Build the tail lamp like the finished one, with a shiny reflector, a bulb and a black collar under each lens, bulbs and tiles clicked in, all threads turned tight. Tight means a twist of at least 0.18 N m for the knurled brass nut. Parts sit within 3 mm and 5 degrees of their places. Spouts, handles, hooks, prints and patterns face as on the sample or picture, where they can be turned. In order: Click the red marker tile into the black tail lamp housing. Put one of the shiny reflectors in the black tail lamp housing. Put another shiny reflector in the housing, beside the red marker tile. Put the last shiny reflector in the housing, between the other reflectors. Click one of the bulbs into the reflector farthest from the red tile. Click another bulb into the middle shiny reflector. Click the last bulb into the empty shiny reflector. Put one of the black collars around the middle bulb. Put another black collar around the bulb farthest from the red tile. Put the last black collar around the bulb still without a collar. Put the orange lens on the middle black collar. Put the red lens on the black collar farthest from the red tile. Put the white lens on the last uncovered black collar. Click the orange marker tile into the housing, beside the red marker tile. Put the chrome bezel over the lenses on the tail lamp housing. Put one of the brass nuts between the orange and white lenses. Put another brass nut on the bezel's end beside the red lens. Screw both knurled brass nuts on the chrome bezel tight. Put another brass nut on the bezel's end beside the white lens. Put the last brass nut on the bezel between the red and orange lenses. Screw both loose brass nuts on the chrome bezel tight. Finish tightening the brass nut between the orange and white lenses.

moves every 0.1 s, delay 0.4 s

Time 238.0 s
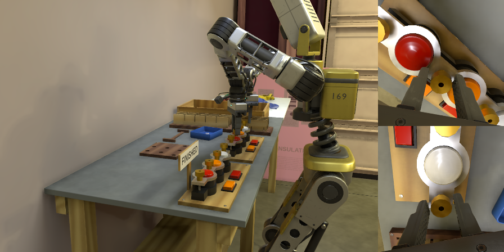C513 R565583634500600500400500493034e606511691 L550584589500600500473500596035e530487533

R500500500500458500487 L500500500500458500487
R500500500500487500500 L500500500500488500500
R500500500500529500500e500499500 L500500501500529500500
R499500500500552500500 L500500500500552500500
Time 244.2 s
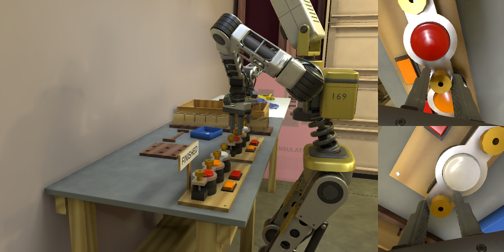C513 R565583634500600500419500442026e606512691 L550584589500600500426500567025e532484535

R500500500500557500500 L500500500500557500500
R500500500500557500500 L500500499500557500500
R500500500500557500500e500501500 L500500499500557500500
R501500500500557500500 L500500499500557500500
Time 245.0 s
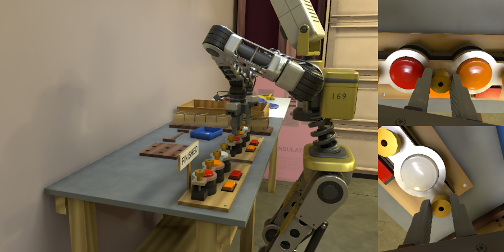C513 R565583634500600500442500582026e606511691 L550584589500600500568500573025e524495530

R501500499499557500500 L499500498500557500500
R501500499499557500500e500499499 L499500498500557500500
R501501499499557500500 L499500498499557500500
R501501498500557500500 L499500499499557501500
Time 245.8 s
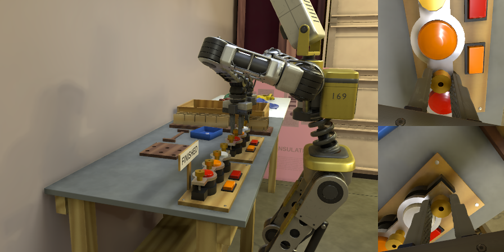C513 R565583635500600500587500549026e606511691 L550584589500600500566500425025e521504528

R500501498499513500500 L498500499500513501500
hold
hold
R500500500500500500500 L500500500500500500500
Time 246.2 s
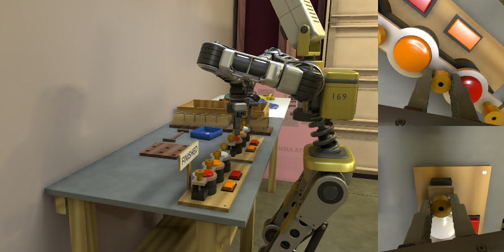C513 R565583635500600500596500471026e607510691 L550584589500600500491500400025e520506527

hold
hold
hold
R500500499500476500510 L499500499500476500510
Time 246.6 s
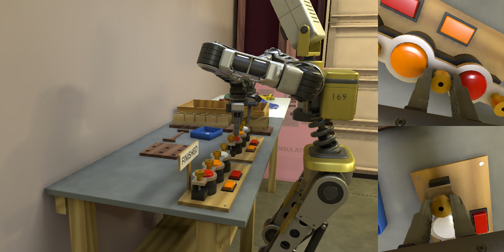C513 R565583635500600500595500468026e607511691 L550584589500600500488500401025e520506527

R500500498500453500509 L498500499500452500500
R500501498500443500500e498500499 L499499500500443500500
R500501499500443500500 L500499500500443500500
R500500500500443500500 L500500500500443500500e504490503
R500500500500443500500 L500501500500443500500
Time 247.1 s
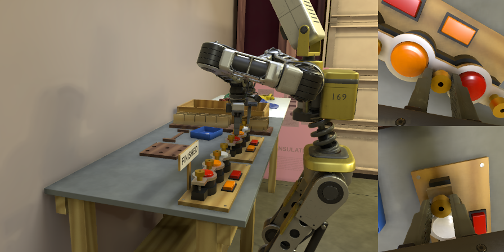C513 R565583634500600500600500490035e607511691 L550584589500600500511500401035e520505527

R500500500500443500500e500499500 L500500500500443500500
R500500500500443500500 L500500500500443500500
R499499500500443500500 L500500500500443500500
R500500500500443500500e500500500 L500500501500443500500e506488504
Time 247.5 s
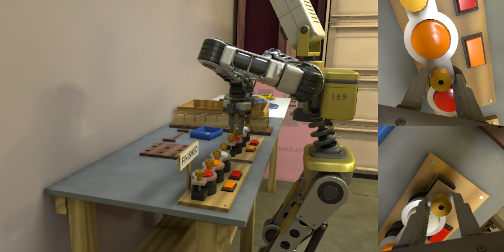C513 R565583634500600500567500575035e607511691 L550584589500600500587500451035e522501528

R500500500500443501500 L500500500500443500500
R500500500500442501500 L500499500500443501500
R500500500500442500500e500500500 L500500500500443500500
R500500500500443500500 L500500500500443500500
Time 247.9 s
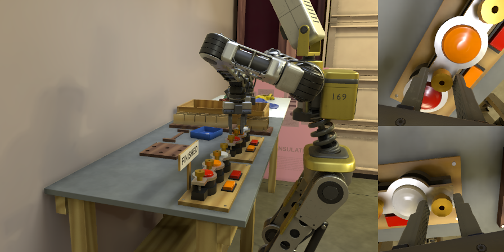C513 R565583634500600500500500600035e606511691 L550584589500600500598500521035e523498529

R500500500500443500500 L500500500500443500500
R500500500500443500500e500498500 L500500500500443500500
R500500501500443500500 L500500500500443500500
R500500500500443500500 L500500500500443500500e512483508
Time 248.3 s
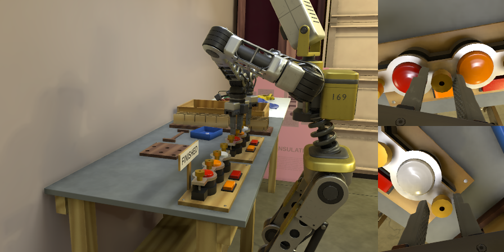C513 R565583634500600500419500558035e607512691 L550584589500600500540500592035e526493531

R500500500500443500500 L500500500500443500500
R500500500500451501485 L500500500500450500484
R500500500500489500500 L500500500500489500500
R500500500500531500500e500497499 L500500500500532500500
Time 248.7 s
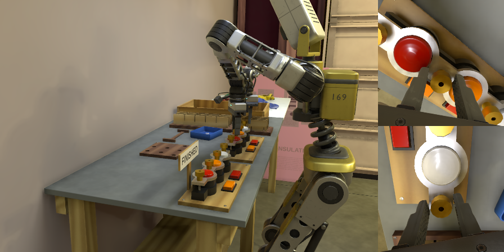C513 R565583634500600500402500478035e607512691 L550584589500600500459500591035e530487533

R500500500500553500500 L500500500500553500500
R500500500500557500500 L500500500500557500500
R500500500500557500500 L500500500500557500500
R500500500500555500500e500498500 L500500500500555500500
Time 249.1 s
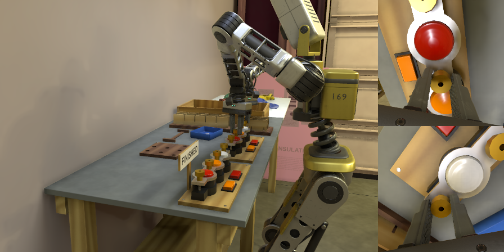C513 R565583634500600500408500461026e607512691 L550584589500600500443500582025e531485534

R500500500500542500500 L501500499500542500500
R500500500500528500500 L500500499500527500500
R501500500500520500500 L500499499500520500500
R501500500500519500500 L500499499500519500500
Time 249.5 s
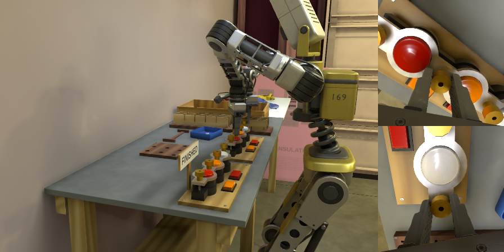C513 R565583634500600500409500541026e607512691 L550584589500600500521500598025e527492531

R501500500500519500500 L500499499500519500500
R501500500500521500500 L500499499500521500500
R501500500500534500500e500497499 L500499499500534500500
R501500500500548500500 L500499499500548500500
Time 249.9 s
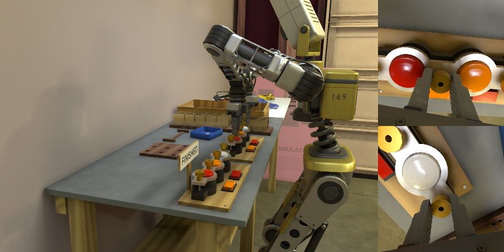C513 R565583634500600500426500568026e607512691 L550584589500600500551500586025e525494531

R501500499500555500500 L500499498500555500500e496508497
R501500499500557500500 L500499498499557500500
R501500499499557500500 L500499498499557500500
R501500499499557500500e502499500 L499499498500557500500
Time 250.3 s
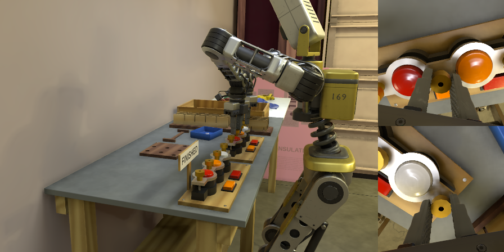C513 R565583634500600500461500592026e607511691 L550584589500600500582500557025e524497529

R501501499499557500500 L499499499500557500500
R501501499499555500500 L499499499500555500500e498506498
R501501498499542500500 L499499499500542500500
R501500498499527500500 L499499499500527500500
